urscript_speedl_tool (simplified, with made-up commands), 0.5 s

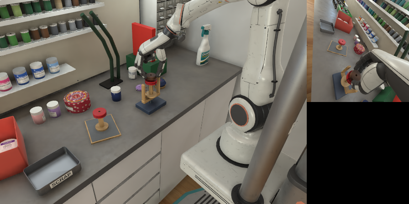R -8 500 938, 0 100 1, -100 0 -1, 38, tips 20 36 177, 34 96 178, 9 96 178, -15 61 79, -31 60 72. Base. Camera 687, 0 58 82, 100 0 0

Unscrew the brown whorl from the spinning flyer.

speedl(in_tool([0.000, 0.001, 0.000, 0.01, 0.00, -1.85]), a=5)
rq_move(212)
set_thumb([0.001, 0.004, 0.000])
set_index([0.001, -0.003, 0.000])
set_middle([0.000, 0.000, 0.000])
set_ring([0.000, 0.000, 0.000])
set_little([0.000, 0.000, 0.000])
set_base([0.000, 0.000, 0.000])
